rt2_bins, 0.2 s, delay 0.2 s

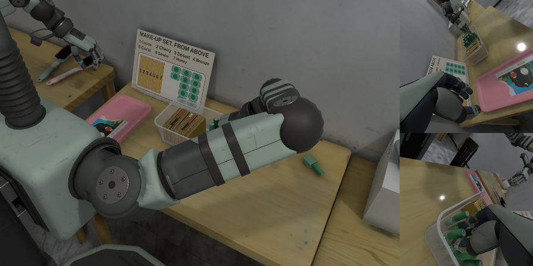R 451 -190 73, 4 5 -100, -30 95 4, 12, tips 12 22 104, 13 57 106, 6 35 58, -8 34 53. L 399 282 174, 1 0 -100, -47 88 -1, 23, tips 12 -22 104, 18 -57 105, 4 -57 106, -11 -57 102. Base. Camera -146 -520 795, 57 41 -71, 57 -82 -1

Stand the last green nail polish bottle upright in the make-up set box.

0 130 122 143 131 133 105 218 128 128 128 128 128 128 128 128 128 128 128 128 128 128 128 128 128 128 182 128 128 128 128 128 128 128 128 128 128 128 128 128 128 128
